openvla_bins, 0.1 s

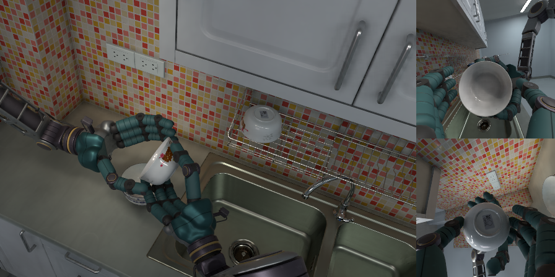R -115 78 1105, -42 -81 42, -45 59 68, 122, tips 0 -74 234, 37 84 235, 0 76 235, -37 76 235. L -152 55 1101, 94 19 -28, -32 76 -56, 170, tips 0 100 232, 37 -98 235, 0 -98 234, -37 -98 235. Camera 1156, 8 -70 -71

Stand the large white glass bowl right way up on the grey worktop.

128 128 128 128 128 128 135 128 128 128 128 128 128 128 128 128 128 128 128 128 128 128 128 128 128 208 128 121 129 128 128 128 128 133 128 128 133 128
